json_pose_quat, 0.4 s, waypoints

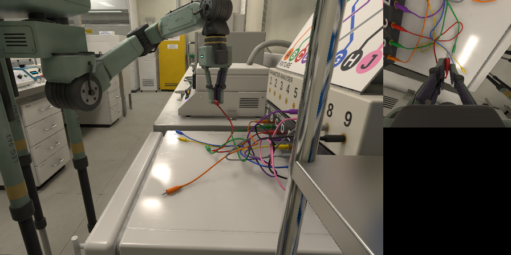R 621 87 160, 2 -6 -100, -88 -48 1, 10. Base. Camera 638 -609 309, -12 94 -33, 99 13 0
{"arm": {"position": [0.621, 0.087, 0.160], "rotation": [0.019, 0.860, -0.510, 0.026], "gripper": 0.010}, "base": [0.000, 0.000, 0.000]}

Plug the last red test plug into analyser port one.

{"arm": {"position": [0.667, 0.123, 0.170], "rotation": [0.007, 0.976, -0.216, 0.030], "gripper": 0.000}}
